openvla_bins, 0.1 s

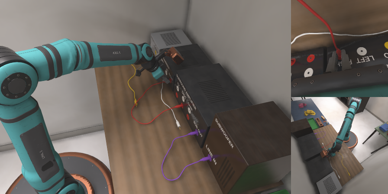R 108 -87 1107, 57 45 69, -26 -69 67, 12. Camera 1580, 0 -69 -72

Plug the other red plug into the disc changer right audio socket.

129 128 128 128 128 128 50
